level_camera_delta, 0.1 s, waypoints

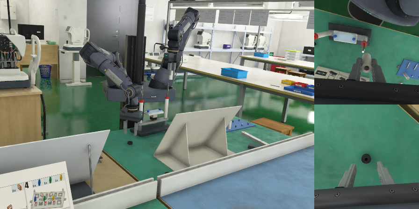R -100 569 1490, 0 100 0, -96 0 26, 46. L 107 283 1794, 0 100 0, 71 0 70, 21. Base. Camera 1389, 2 26 96, 100 -7 0

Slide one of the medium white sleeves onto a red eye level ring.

R500499500500500500500 L495505500501500500479 B500500500
